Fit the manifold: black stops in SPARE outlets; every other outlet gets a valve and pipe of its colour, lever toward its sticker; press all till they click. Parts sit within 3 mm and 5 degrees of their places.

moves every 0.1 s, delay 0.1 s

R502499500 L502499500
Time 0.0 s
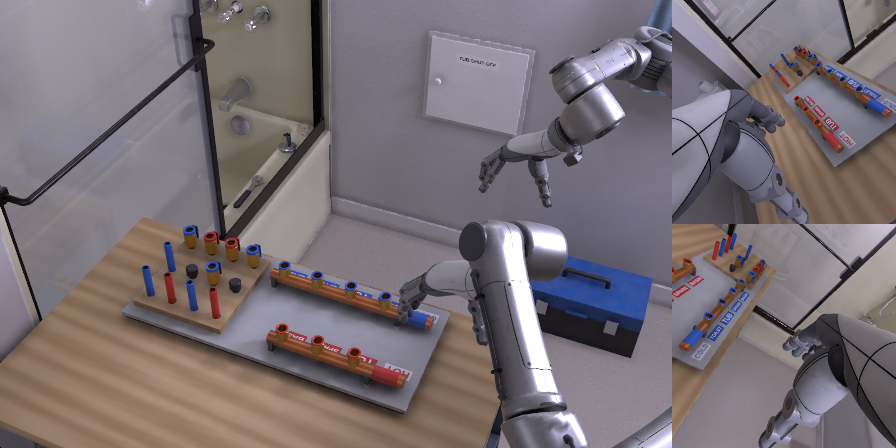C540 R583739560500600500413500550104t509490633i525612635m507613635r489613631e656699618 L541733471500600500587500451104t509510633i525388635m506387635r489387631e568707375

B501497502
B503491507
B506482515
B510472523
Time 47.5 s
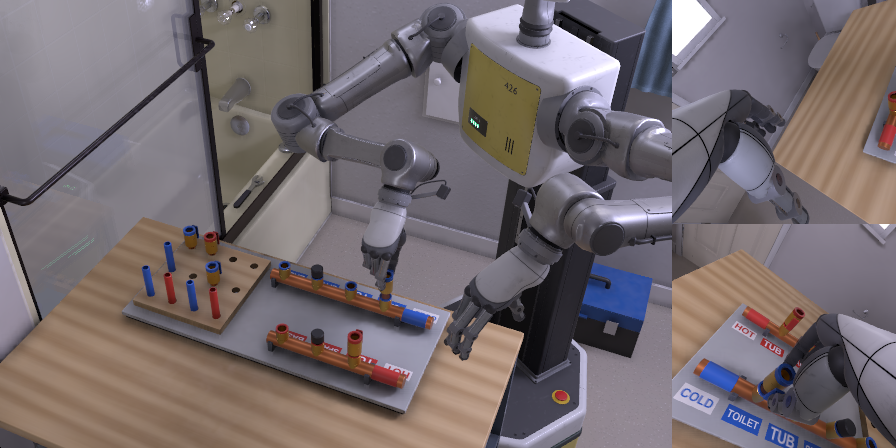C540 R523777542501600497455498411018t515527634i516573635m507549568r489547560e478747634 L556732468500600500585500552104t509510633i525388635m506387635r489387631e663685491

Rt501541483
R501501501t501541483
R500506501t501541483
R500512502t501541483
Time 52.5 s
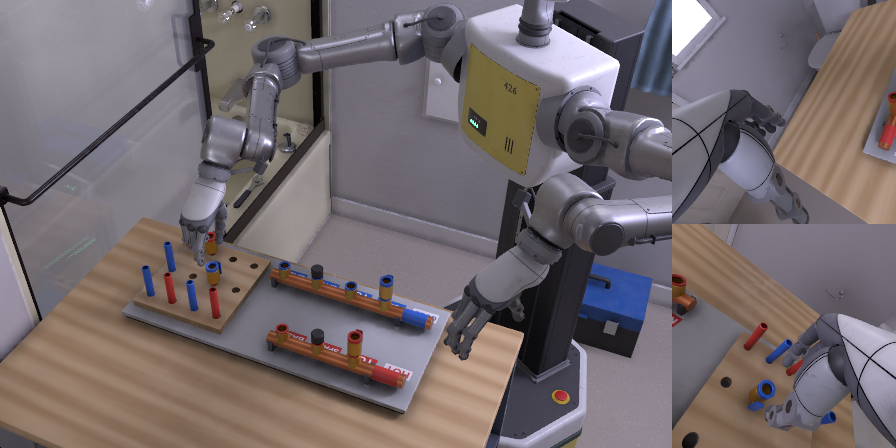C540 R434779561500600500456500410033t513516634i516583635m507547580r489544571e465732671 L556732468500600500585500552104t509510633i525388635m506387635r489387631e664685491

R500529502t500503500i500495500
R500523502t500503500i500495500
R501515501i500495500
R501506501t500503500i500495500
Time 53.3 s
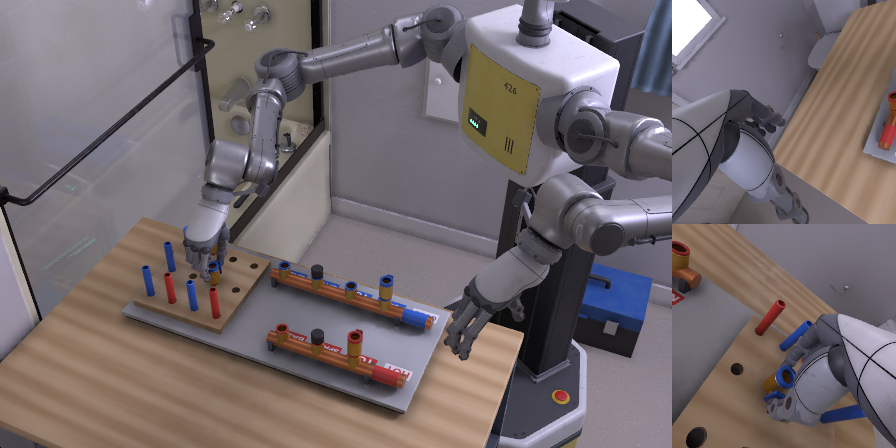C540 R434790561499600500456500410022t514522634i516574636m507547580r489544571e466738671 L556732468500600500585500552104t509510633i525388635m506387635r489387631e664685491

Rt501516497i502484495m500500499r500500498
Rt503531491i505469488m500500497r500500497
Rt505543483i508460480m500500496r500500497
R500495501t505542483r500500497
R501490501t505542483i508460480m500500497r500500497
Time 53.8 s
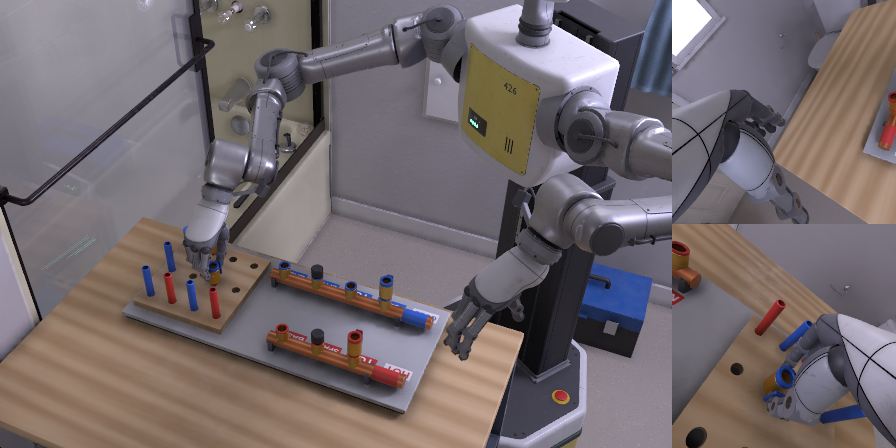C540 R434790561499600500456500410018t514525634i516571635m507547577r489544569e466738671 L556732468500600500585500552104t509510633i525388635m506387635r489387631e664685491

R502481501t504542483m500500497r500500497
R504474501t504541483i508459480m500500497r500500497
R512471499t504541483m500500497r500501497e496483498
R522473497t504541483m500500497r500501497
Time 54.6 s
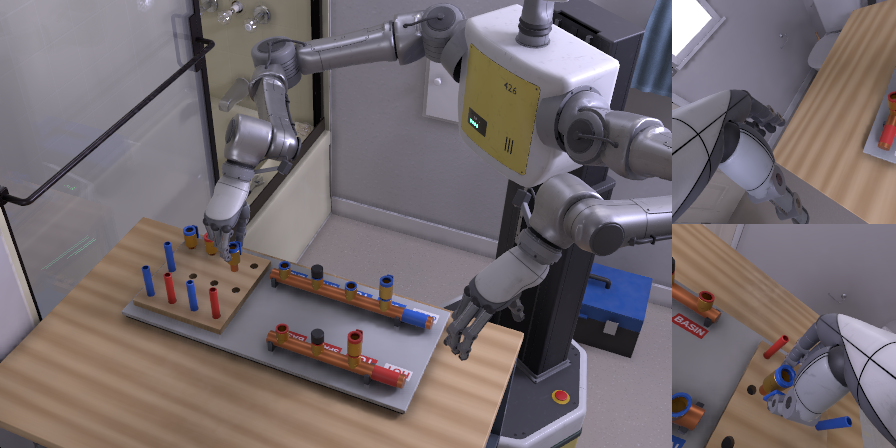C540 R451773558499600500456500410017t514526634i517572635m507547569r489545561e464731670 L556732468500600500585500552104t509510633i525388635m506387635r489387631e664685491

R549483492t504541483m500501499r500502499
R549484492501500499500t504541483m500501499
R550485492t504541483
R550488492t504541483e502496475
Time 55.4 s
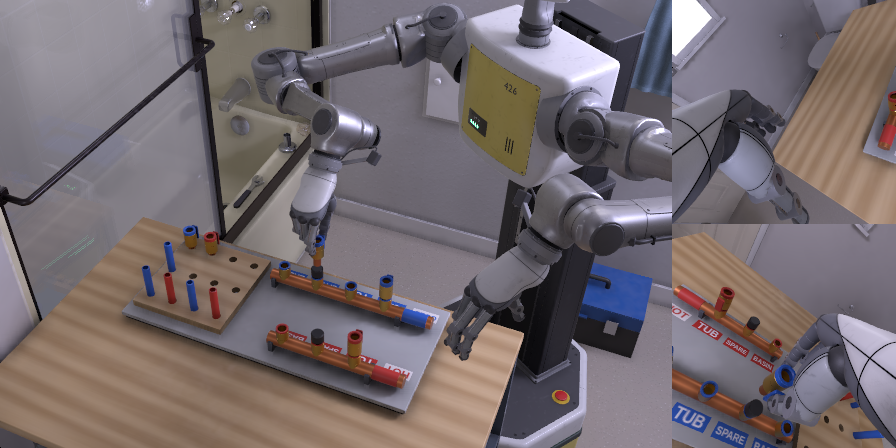C540 R491764551499600501455500411018t515526634i517572635m507549568r489547560e466730654 L556732468500600500585500552104t509510633i525388635m506387635r489387631e664686491

R531518496t504541483
R519518498t504541483
R509514500t504541483
R503508501t504541483
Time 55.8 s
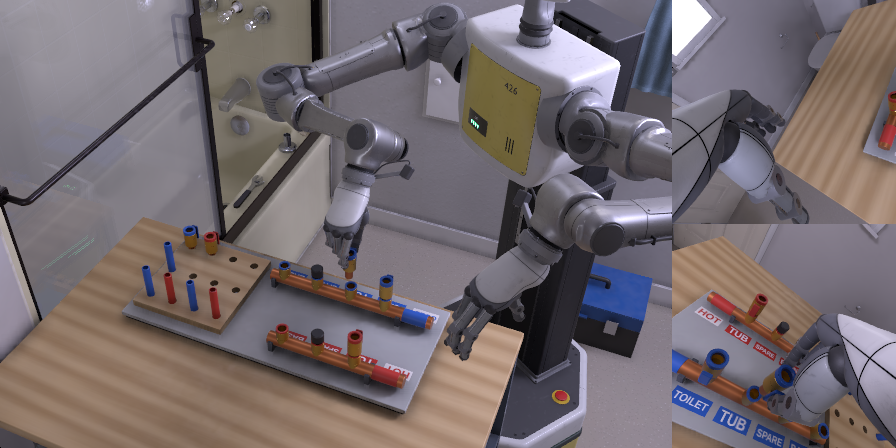C540 R506771549499600501456500410018t515526634i517572635m507549568r489547560e470737646 L556732468500600500585500552104t509510633i525388635m506387635r489387631e663685491

Rt504541483
Rt504541483
Rt504541483
Rt504541483
R500499502t504541483
R499501502499501499500t504541483
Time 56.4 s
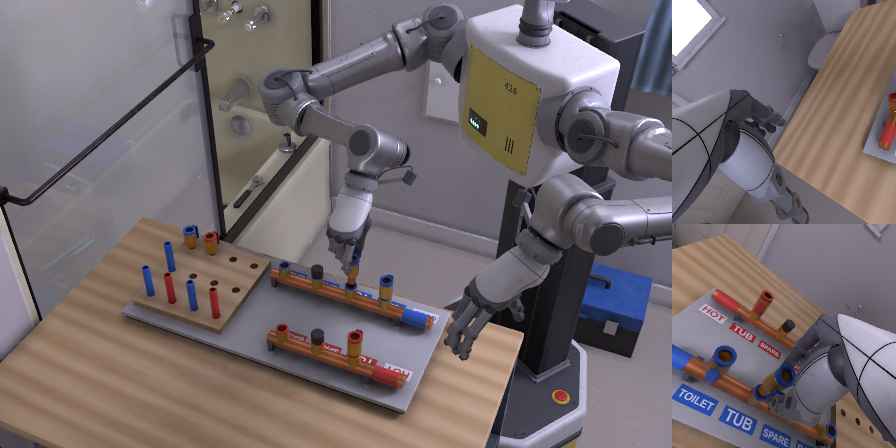C540 R506773548499600501456500410018t515526634i517572635m507549568r489547560e470737646 L556732468500600500585500552104t509510633i525388635m506387635r489387631e664685491

R499504503498502499500t504541483
R500505503t504541483
R501505502499500500500t504541483
R501504501t504541483
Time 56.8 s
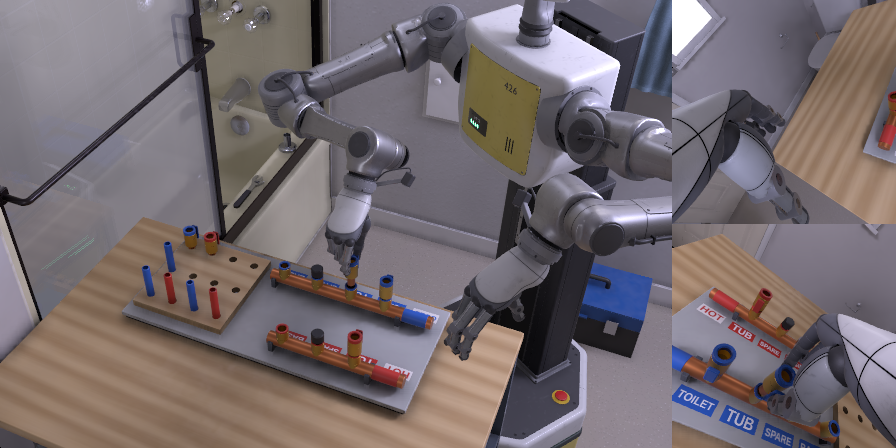C540 R506775549500600499454499411018t515526634i517572635m507549568r489547560e470739647 L556732468500600500585500552104t509510633i525388635m506387635r489387631e664685491

R500504501t504541483
R500504501t504541483
R500503502t504541483
Rt504541483
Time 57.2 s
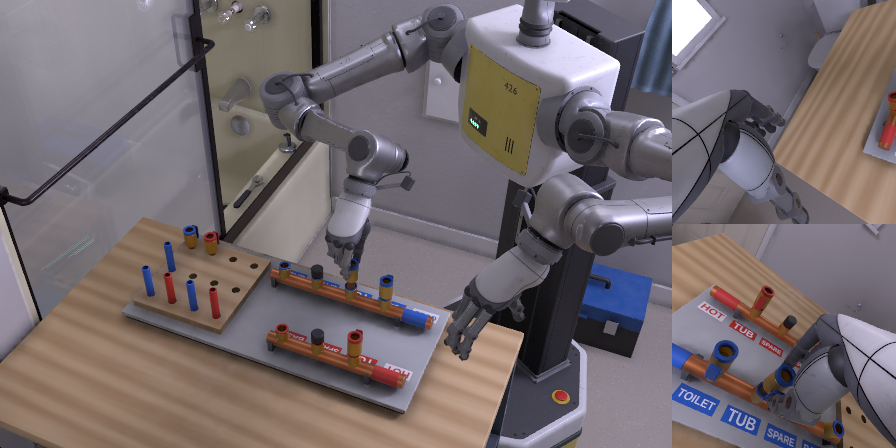C540 R506777549500600499454499411018t515526634i517572635m507549568r489547560e470741648 L556732468500600500585500552104t509510633i525388635m506387635r489387631e664685491

Rt504541483
Rt504541483
R501501501t504541483
R501506501t504541483
R500512501t504541483
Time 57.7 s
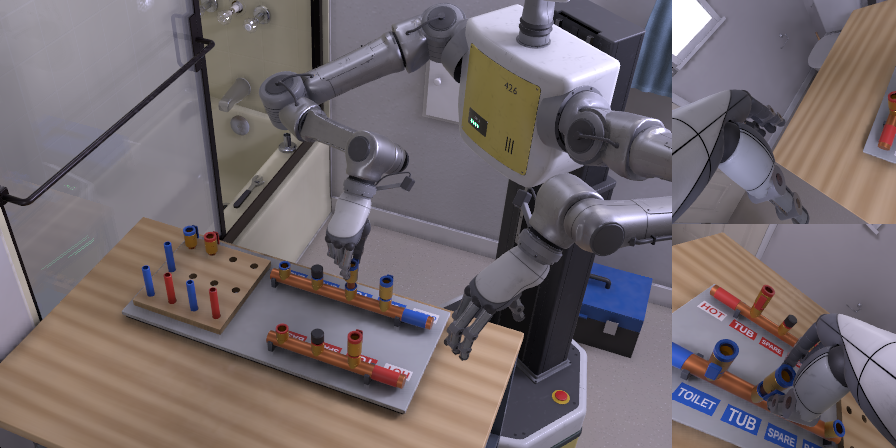C540 R506777549500600499454499411018t515526634i517572635m507549568r489547560e471742648 L556732468500600500585500552104t509510633i525388635m506387635r489387631e663685491

R500515502t504541483
R501515502t504541483
R500518501t505541483
R500519501t505541483
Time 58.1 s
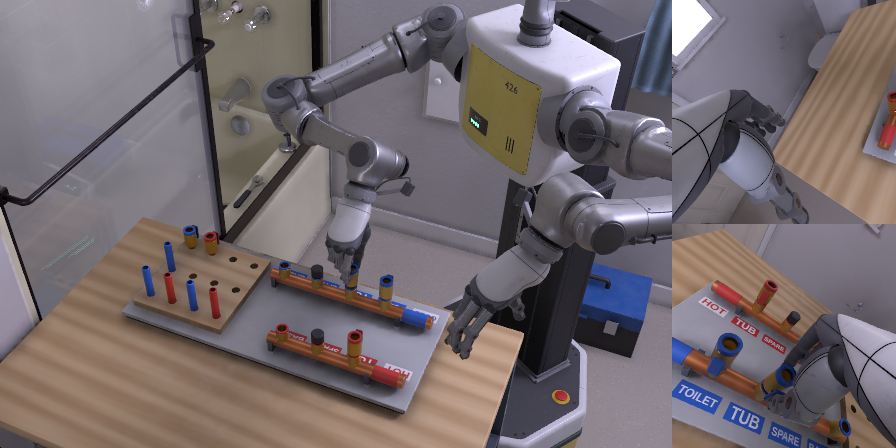C540 R506781549500600498454498411018t515526633i516572635m507549568r489547560e471744648 L556732468500600500585500552104t509510633i525388635m506387635r489387631e663686491

R501517502t505542484
Rt505541484
R501509501t505541484
R501504501t505541484
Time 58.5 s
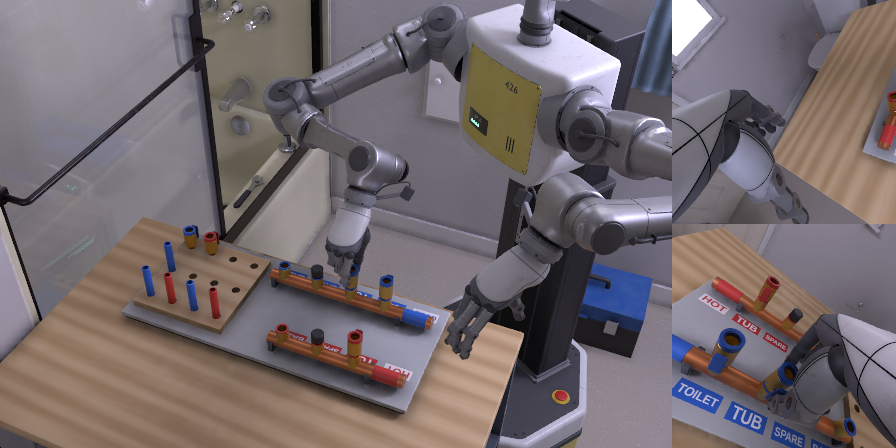C540 R505783549500600498454498411018t514525633i516571635m507549568r489547560e472746649 L556732468500600500585500552104t509510633i525388635m506387635r489387631e663686491

R501503502t505541484
Rt505541484
Rt505542484
Rt505542484
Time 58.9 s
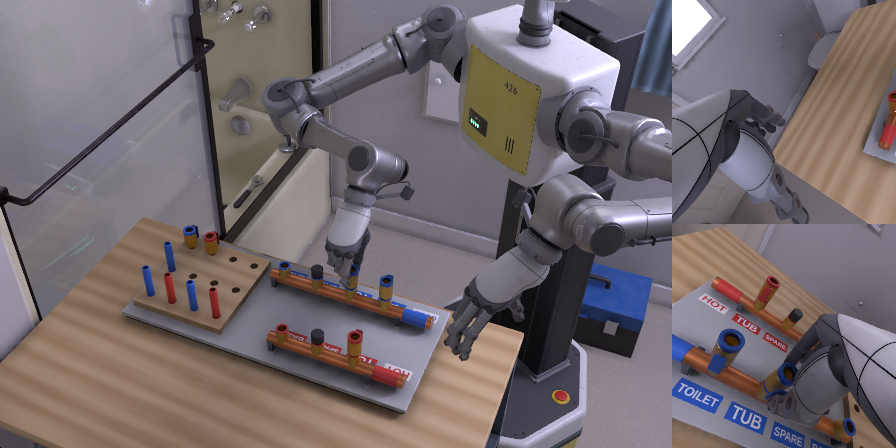C540 R505783549500600498454498411018t514525634i516571635m507549568r489547560e471745649 L556733468500600500585500552104t509510633i525388635m506387635r489387631e663686491

Rt504536487i507465485
R501503501t501516497i502484496
R501503501500501500500t500499500i501500500
R501502501i500501500
Ri500501500
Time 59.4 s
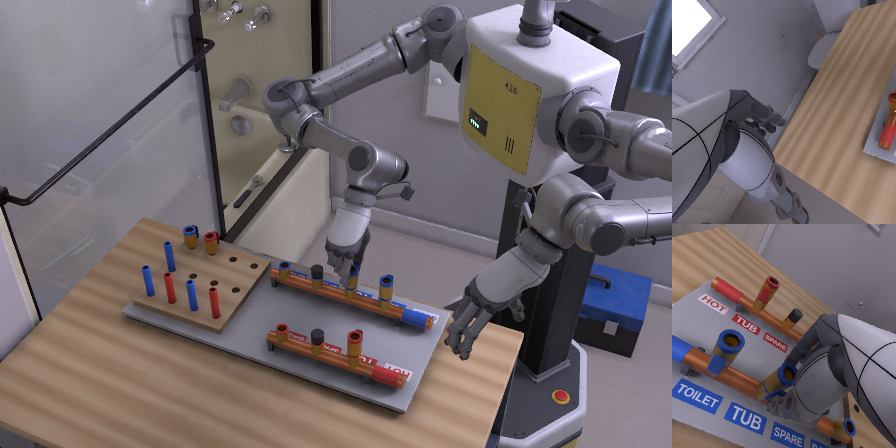C540 R505783549500600498453498412020t514524634i516572635m507549568r489547560e472746648 L556732468500600500585500552104t509510633i525388635m506387635r489387631e663686491

R501499502t500500499i500501500
Rt500499500i500502500
R499495502t499495500i500506500m500499502r500499502
R497492502t499493500i500511500m500499506r500497506
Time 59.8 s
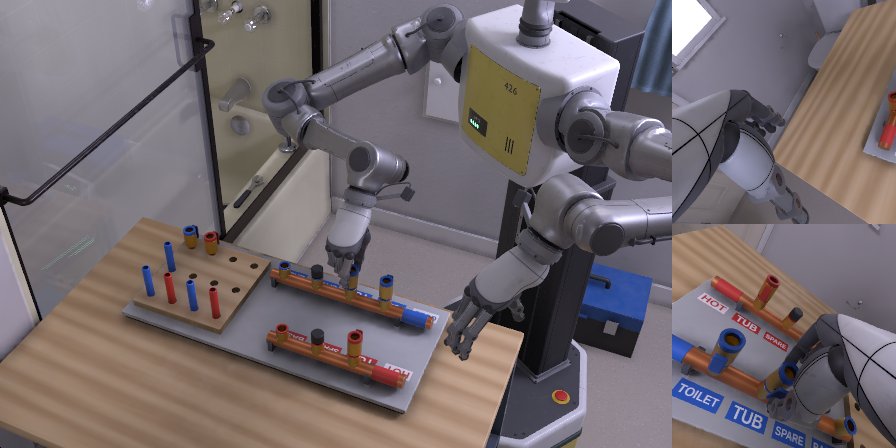C540 R506783549500600498453499412023t514522633i516575635m507549568r489547560e472745649 L556732468500600500585500552104t509510633i525388635m506387635r489387631e664685491

R489489507t499493500i500511500r500497507e494488508
R479487512t499496500i500506500m499500507r500498507
R468487517m499500506r500499505
R460490522500499500500m500500506r500500504
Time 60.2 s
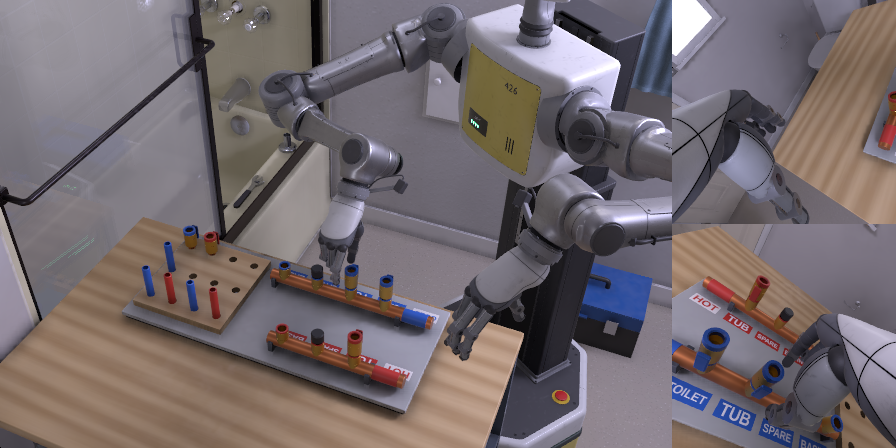C540 R501779551500600498453498412035t513515634i516586635m507547574r489544567e469741653 L556732468500600500585500552104t509510633i525388635m506387635r489387631e663685491

R455493524t500501500
R454495524m500500502
R455496524501500500500
R455497524e497485531
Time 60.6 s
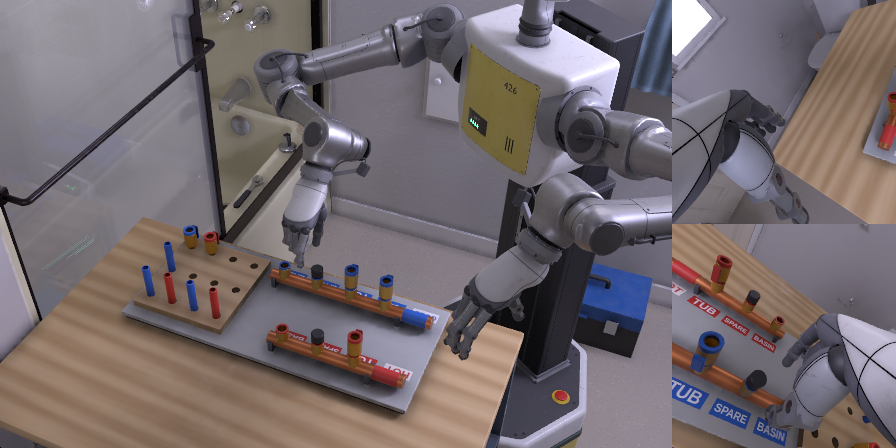C540 R482776560500600498454499411035t513515634i516586635m507547580r489544571e466736669 L556732468500600500585500552104t509510633i525388635m506387635r489387631e664685491

R454497523e498485530
R454497523
R455497524
R455496524500499500500
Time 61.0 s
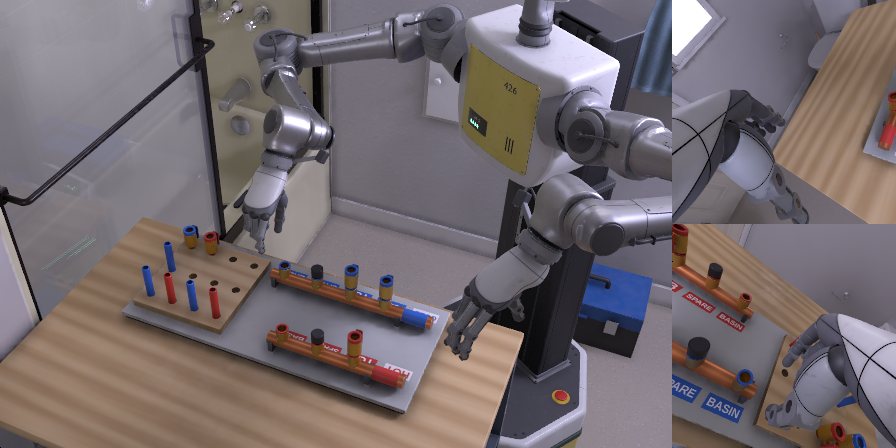C540 R459775571500600499454500411035t513516634i516586635m507547580r489544571e465729685 L556732468500600500585500552104t509510633i525388635m506387635r489387631e664685491

R454497524
R455497524
R460498522
R466500519
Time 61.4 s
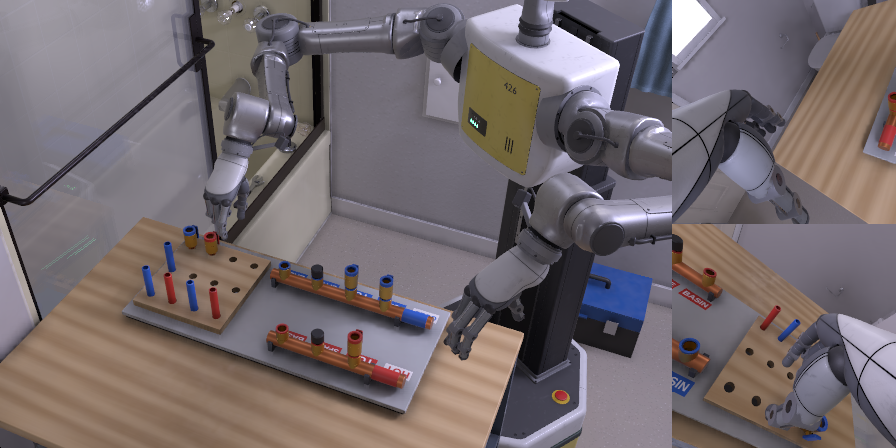C540 R442774579501600500455500410035t513516634i516586635m507547580r489544571e465726691 L556732468500600500585500552104t509510633i525388635m506387635r489387631e664685491

R477502513
R488502507
R496501503501500501500
hold
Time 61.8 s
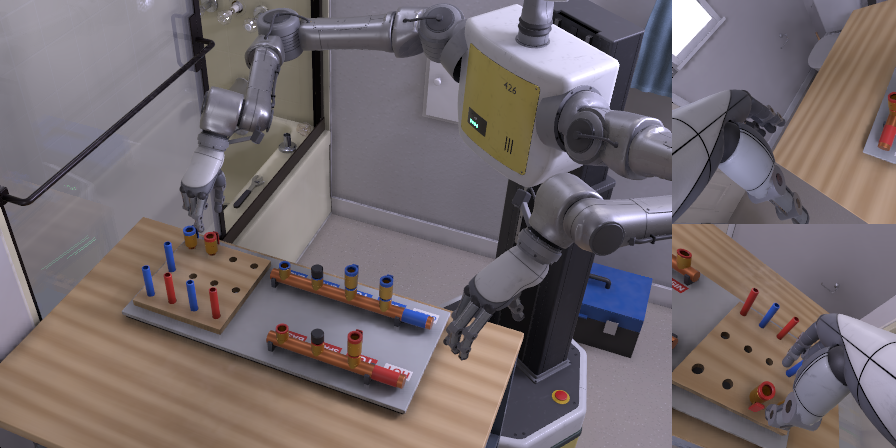C540 R430775585500600500455500410035t513516634i516586635m507547580r489544571e466724693 L556732468500600500585500552104t509510633i525388635m506387635r489387631e664685491

hold
hold
hold
R500511501t500501500i500497500
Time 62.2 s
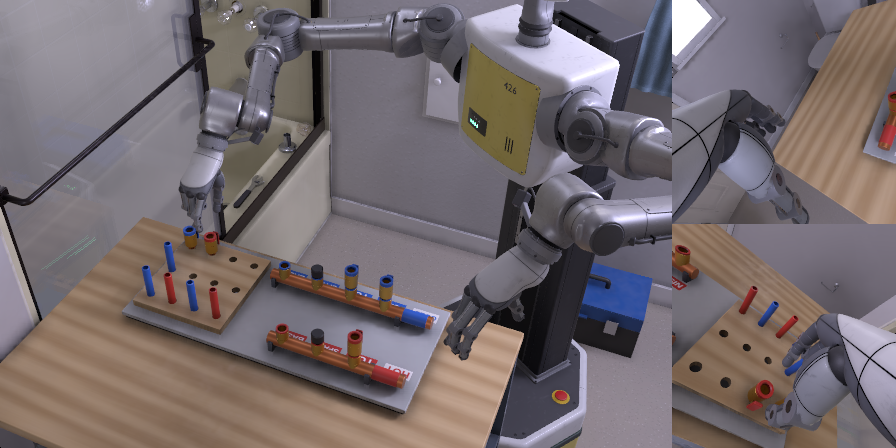C540 R430775585500600500455500410035t513516634i516586635m507547580r489544571e466724693 L556732468500600500585500552104t509510633i525388635m506387635r489387631e664685491

R500522501t500503500i500495500e501510498
R500529500499500500500
R500528500t500503500i500496500
R501523501t500502500i500496500
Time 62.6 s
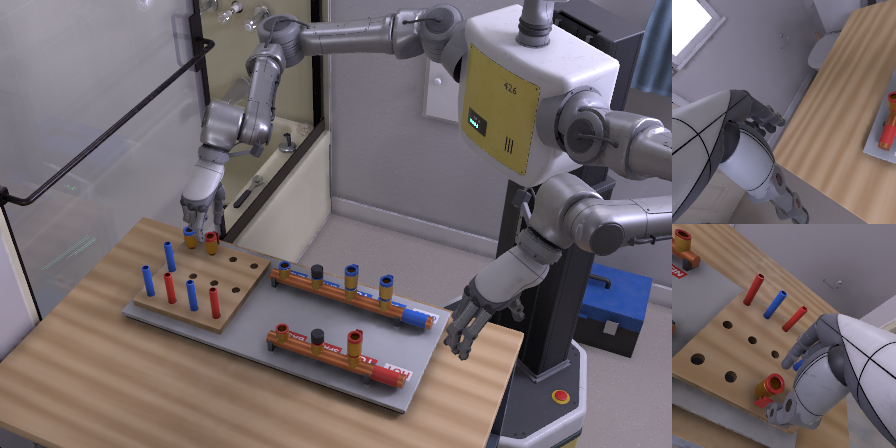C540 R430786584500600500455500410030t513518634i516581635m507547580r489544571e466730693 L556732468500600500585500552104t509510633i525388635m506387635r489387631e664685491

R501514501t500502500i500496500
R501506501t500503500i500496500
Rt501503500i500496500
Rt501504500i500496500
